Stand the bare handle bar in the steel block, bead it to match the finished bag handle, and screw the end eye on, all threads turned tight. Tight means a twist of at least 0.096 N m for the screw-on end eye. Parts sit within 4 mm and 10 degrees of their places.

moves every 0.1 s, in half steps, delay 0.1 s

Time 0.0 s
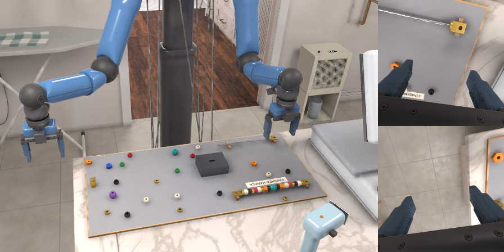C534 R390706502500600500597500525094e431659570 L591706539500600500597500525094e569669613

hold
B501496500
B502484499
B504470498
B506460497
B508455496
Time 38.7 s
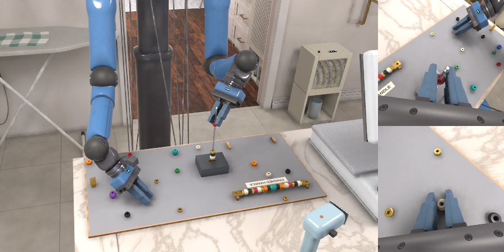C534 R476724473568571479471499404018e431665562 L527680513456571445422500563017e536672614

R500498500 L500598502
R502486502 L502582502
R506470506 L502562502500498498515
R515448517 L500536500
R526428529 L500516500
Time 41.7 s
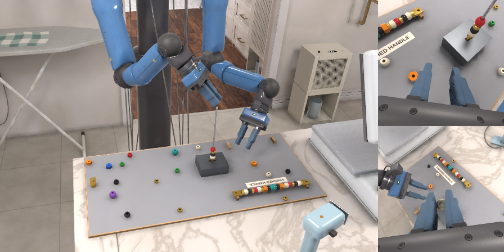C534 R530658515567571478469500405018e450667576 L556711528459571443419500559032e533673626

R502532498
R500558500
R500582500
R498596502
R498600502
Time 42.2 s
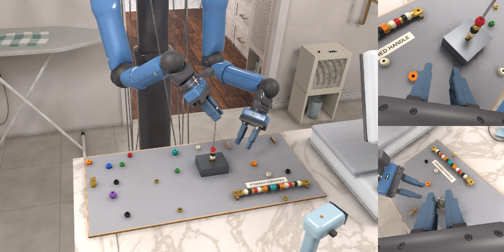C534 R531674515567571478469500405018e446669580 L556711528459571443419500559032e533673626

R500598500
R500592500500502500514
R498572500 L500498502
R498550502 L498496506
R500526500 L489490517
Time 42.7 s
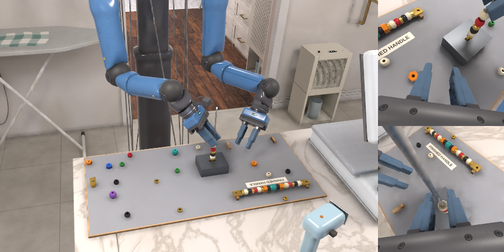C534 R531698515567571477468500405031e440671587 L556710528459571443419501559032e533673626

L481484527
L468478532
L456476534
L448478527
R498500502 L443482519
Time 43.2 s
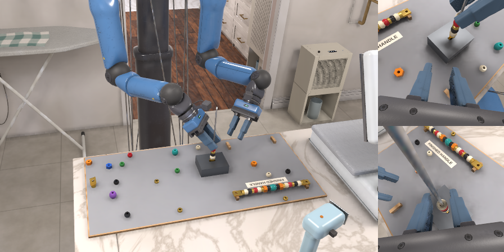C534 R531700515567571477468500405032e440671588 L548705536459571443419501559032e528673634

R490500503 L439486511
R476500507 L440488505
R455500514 L438490501
R437500517500502500505 L438494497
R417504514502504504500 L438496493
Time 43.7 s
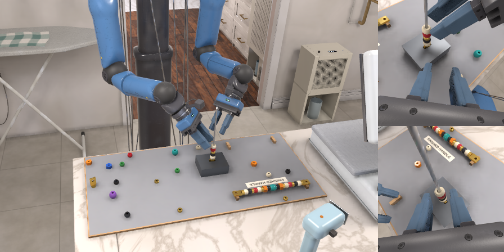C534 R524700517566571477468500405032e436672591 L531702538459571443419501559032e525671644

R403508509502508506500 L439496489
R398510504502510506500 L439498485
R394512502502510506500 L441500481
R392514500504510506500 L443502479
R392514498504510504500 L443504477
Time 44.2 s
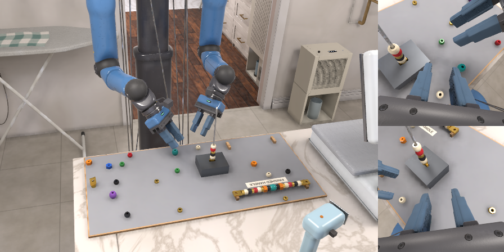C534 R496703519561575473460499408037e426673604 L514702534459571443419501559032e530671646

R392514498502510502500 L443504475
R392516498502510502500 L443506473
R390516498502508502500 L445508471
R392514496502508500500 L448508469
R392516496500510498500 L450508465
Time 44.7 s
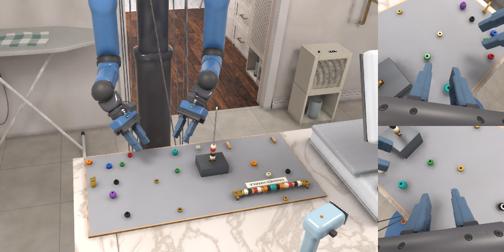C534 R466706519558576470453501412037e427672615 L498704526459571443419501559032e534672639

R392518496498510498500 L452510463
R392520496498510498500 L454512461
R394520494498510498500 L456514460
R398522494496510498500 L460516456
R404524495496508496500 L464518454
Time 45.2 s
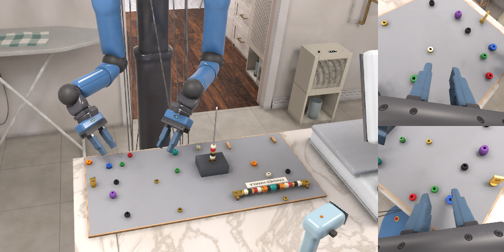C534 R436711518557573463444501417037e433672614 L485707515459571443419500559032e532673626

R426524496496506498500 L471518450
R450520495498506500500 L477520449
R474514497498504500500 L485522449
R490508497 L495524450
L504520456
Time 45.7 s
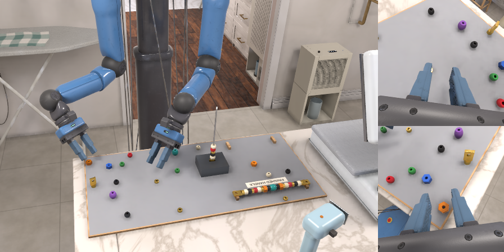C534 R421717517557570458441500420037e433673608 L478714501459571443419500559032e528672612

L508514466
L507510480
L502504492
L500500498
L500500500
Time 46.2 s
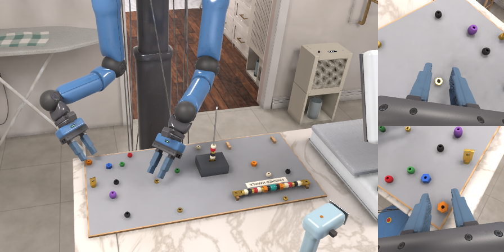C534 R421717517557571458440500420037e433673608 L480717494459571443419500559032e526670604

hold
hold
L500510502
L500520502
L500526502
L498528502500500500478
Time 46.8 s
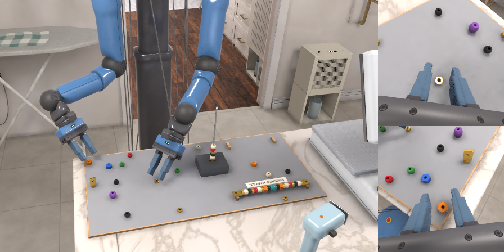C534 R421717517557571458440500420037e433673608 L480719494459571443419500559032e526670604

L498520502
L500510500
hold
hold
hold
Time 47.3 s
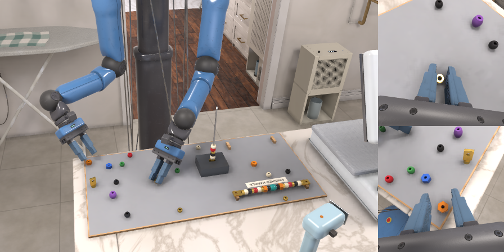C534 R421717517557571458440500420037e433673608 L479724494459571443419500559015e526670604

hold
L500500502500500500495
L500498502
L500488508
L499476516
L506454530
L518432541500502502500
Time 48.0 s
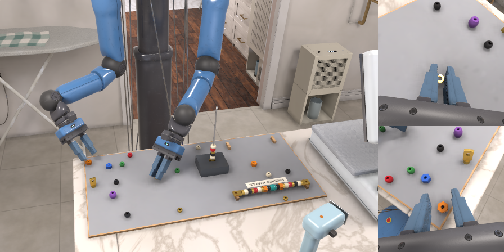C534 R421717517557571458440500420037e433673608 L480720497459571443419500559015e526671606

R500498502 L533422548
L545418549
L554420545
L560422543502502500500
L564422542
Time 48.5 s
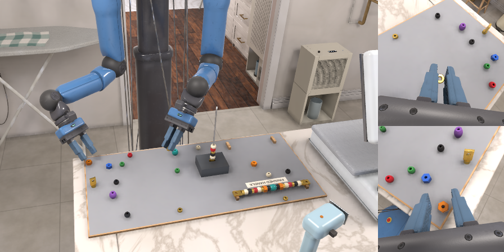C534 R421717517557570458440500420037e433673608 L491698510457571443420500560015e531673619

L564424538500502500500
L568424536
L570424534
L573424528
L575426522500502498500
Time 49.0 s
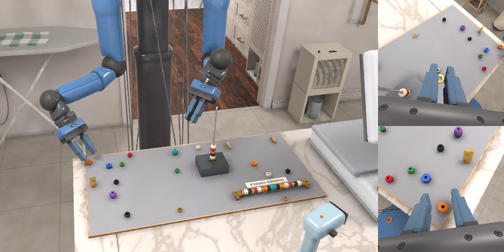C534 R421717517557570458440500420037e433673608 L510677520457570444420500561015e533673624

L577428514
L576428504502502500500
L563442487
L546460472
L524478471
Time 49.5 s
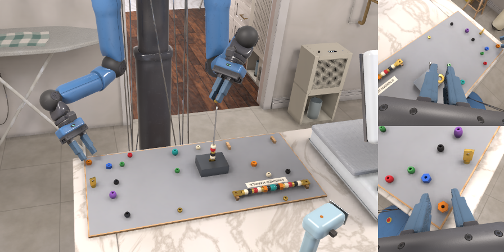C534 R421717517557571458440500420037e433673608 L529659521456571445421500562015e537672612

L507490480
hold
L500498500
hold
L502500500
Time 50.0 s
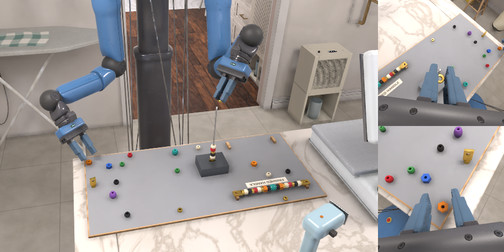C534 R421717517557571458440500420037e433673608 L530657518456571445421500562015e539670605

hold
hold
R500510500 L494502494
R500520500 L489504485
R502528502 L485506481
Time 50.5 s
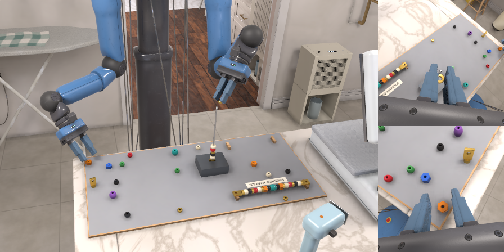C534 R421718517557571458440500420037e433673608 L530657517456571445421500562015e539670605

R502528500500500500477 L485512483
R502522500 L491522489
R500510500 L498534496
L500558500
R500500502 L500580502
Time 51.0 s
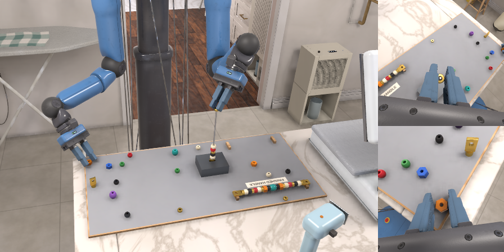C534 R422724517557570458440500420021e432673608 L527664513456571445421500562015e538671606

L500594502
L500598500
L500594500
R500498500502498500504 L500584502498500500515
R504486500 L502560502
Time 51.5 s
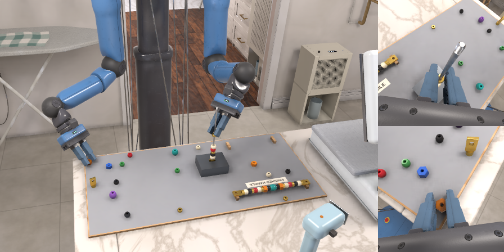C534 R422724517557571458441500420021e433673608 L527690513456571445421499562015e535673619

R510472501500498500500 L502534502
R530454502500496500500 L500514500
R552436501500494500500 L500504500
R568430502498492500500
R580430502500492498500
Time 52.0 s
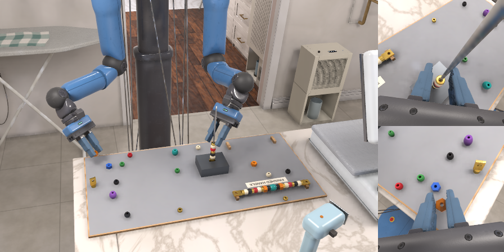C534 R430712517558571461444500417021e433673611 L527697514456571444421500562030e534673622

R586432503500492498500
R588436501500492498500 L500498502
R590438501500492498500 L506498508
R590440501498492498500 L515500519
R592440501498492498500 L532502534
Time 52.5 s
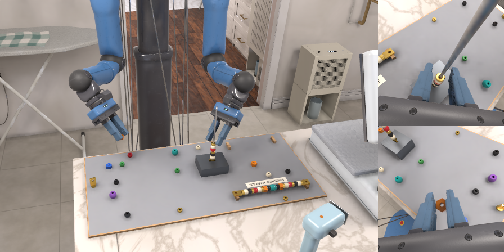C534 R454694518561571465450500413021e431672615 L528697515456571444421500562030e534673622

R592442501500492498500 L548504541500498500500
R594444501500490498500 L569508528500494500500
R596444501500490498500 L588514511502490500500
R596446499500492500500 L601520493502488500500
R596448497500492500500 L605524482500486498500
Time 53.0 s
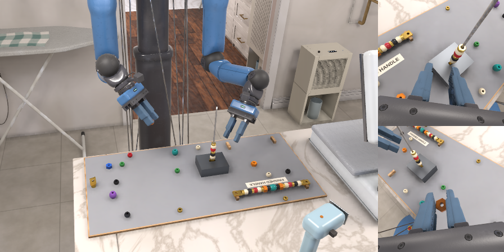C534 R480678519564571470457500410021e427673607 L547699522459571442418499557030e533673625

R596448495500492498500 L605526476500486498500
R596448497500492498500 L606528474500486498500
R598450499500492500500 L604528474500486498500
R598452499500492500500 L602530473500486500500
R592456497500492498500 L600532473500486500500
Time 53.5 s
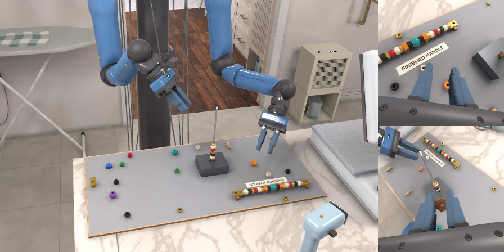C534 R508664518565571474464500407021e435672589 L576707515467571437411500547030e543672614

R582464496500492498500 L591534475500486498500
R562474495 L571532480500488498500
R540484496500496500500 L549528485500492498500
R518492499 L525518491500494498500
L506508498
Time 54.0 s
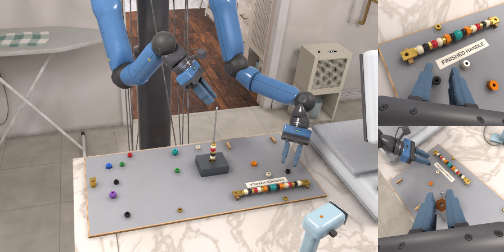C534 R526657517567571478469500405021e448668577 L596716509473570434407500538030e555668605

L500504502
R498500500
hold
hold
hold
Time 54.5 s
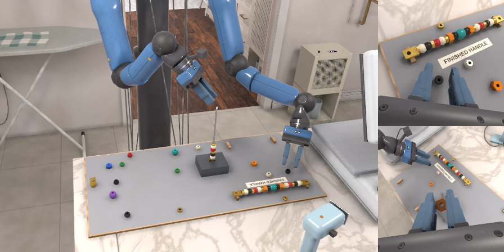C534 R526657517567571478469500405021e448668577 L596717509474571434407500537030e555668604

hold
R504500498 L496504500
R510500497 L496510498
R518502495 L498518498
R522504493 L498522498
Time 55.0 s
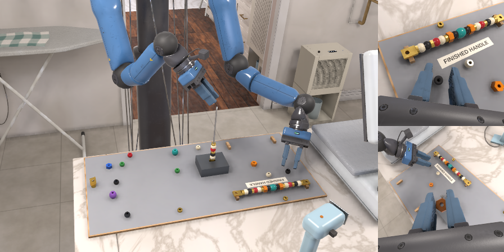C534 R527657516567571478469500405021e449667576 L596719509474571434407500537030e555668604

R522506493 L498522500
R516510495 L500518500500498500482
R508518498 L500512500
R500530500 L500506500500500500500
R498558500
